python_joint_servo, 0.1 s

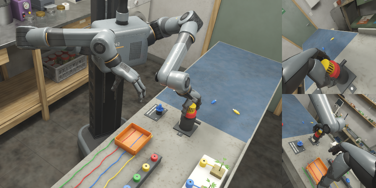R joints 92 100 -63 126 116 -63 6, 494 -200 234, 0 0 -100, 71 70 0, 96, tips 17 -13 122, 29 106 123, 6 107 125, -18 107 121. L joints 121 28 -113 80 120 -101 159, 584 77 106, 0 0 -100, 19 -98 0, 52, tips 17 -13 124, 27 -83 125, 6 -80 125, -15 -74 121. Torso joints 551. Base. Camera 1234 -654 887, -65 46 -60, 51 86 10
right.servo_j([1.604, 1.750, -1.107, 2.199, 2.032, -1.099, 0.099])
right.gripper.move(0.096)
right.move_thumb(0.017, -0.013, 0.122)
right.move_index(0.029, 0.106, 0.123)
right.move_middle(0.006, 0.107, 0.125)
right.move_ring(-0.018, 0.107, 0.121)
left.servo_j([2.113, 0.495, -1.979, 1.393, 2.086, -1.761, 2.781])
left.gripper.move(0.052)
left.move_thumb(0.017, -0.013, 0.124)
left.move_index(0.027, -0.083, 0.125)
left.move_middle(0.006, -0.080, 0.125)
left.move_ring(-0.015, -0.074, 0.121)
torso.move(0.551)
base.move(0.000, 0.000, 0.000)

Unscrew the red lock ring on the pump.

right.servo_j([1.605, 1.750, -1.107, 2.198, 2.033, -1.100, 0.098])
left.servo_j([2.153, 0.503, -2.015, 1.447, 2.066, -1.702, 2.703])
left.gripper.move(0.054)
left.move_thumb(0.016, -0.012, 0.124)
left.move_index(0.027, -0.083, 0.124)
left.move_middle(0.006, -0.081, 0.125)
left.move_ring(-0.015, -0.076, 0.121)
